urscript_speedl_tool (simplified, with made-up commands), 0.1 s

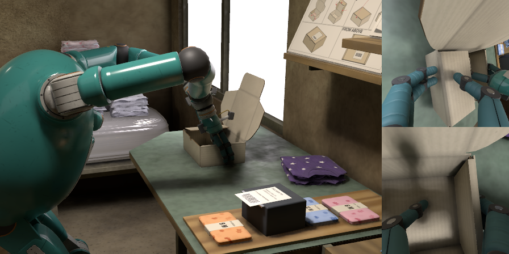R 111 548 1578, 37 93 -1, 25 -10 -96, 67, tips 0 -42 145, 12 42 147, -12 42 147. L 71 489 1742, 42 76 -49, 5 -56 -83, 30, tips 0 24 144, 12 -23 145, -12 -23 145. Base. Camera 571, 0 27 96, 100 0 0

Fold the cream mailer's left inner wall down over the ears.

right: speedl(in_tool([0.000, 0.000, 0.000, 0.00, 0.00, 0.00]), a=5)
right: rq_move(118)
right: set_thumb([0.000, 0.000, 0.000])
right: set_index([0.000, 0.000, 0.000])
right: set_middle([0.000, 0.000, 0.000])
left: speedl(in_tool([-0.007, -0.004, 0.044, 1.01, 0.02, 0.01]), a=5)
left: rq_move(177)
left: set_thumb([0.000, 0.011, 0.000])
left: set_index([0.000, 0.000, 0.000])
left: set_middle([0.000, 0.000, 0.000])
set_base([0.000, 0.000, 0.00])
